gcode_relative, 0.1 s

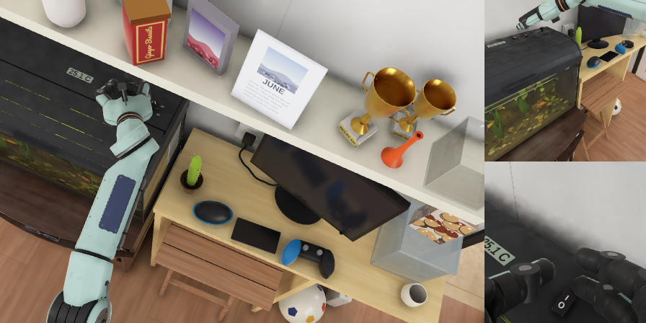R 920 68 1164, 73 49 -48, 57 -82 4, 17, tips 0 -21 176, 15 18 178, -15 18 178. L 390 317 1263, 67 -62 -40, -65 -75 8, 152, tips 0 92 177, 15 -91 178, -15 -91 178. Camera 334 -268 2243, 43 -2 -90, 35 -92 19

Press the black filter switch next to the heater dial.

T1 G91 G1 X-0.6 Y2.0 Z-2.8 A0.5 B0.7 C-1.1 S13.2
T1 M100 (thumb) 0.0 -0.6 -1.0
T1 M100 (middle) 0.0 -0.9 -1.0
